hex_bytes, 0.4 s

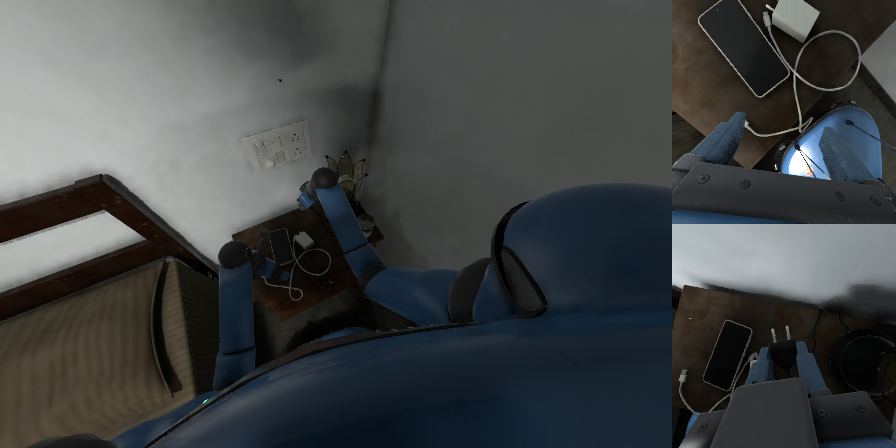R -115 669 531, -37 88 32, 65 0 76, 32. L -211 723 289, 17 96 22, 88 -5 -47, 94. Base. Camera 1426, 0 84 55, 100 0 0

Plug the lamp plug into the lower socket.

B148D74B9670800AD1C86800800800800800800000800800800
